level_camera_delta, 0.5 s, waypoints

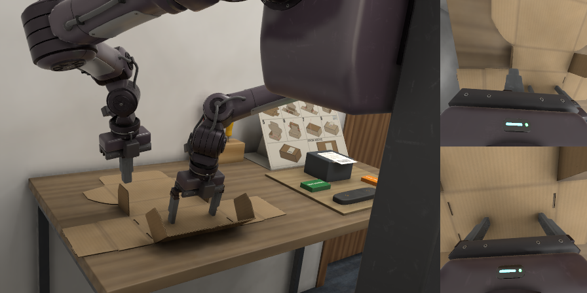R -23 471 1015, -11 98 17, 83 0 55, 108. L -192 386 1009, 2 98 21, 82 -14 55, 0. Base. Camera 487, 3 27 96, 100 -10 0

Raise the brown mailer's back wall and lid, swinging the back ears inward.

R502513500501499498501 L462547558510498507501
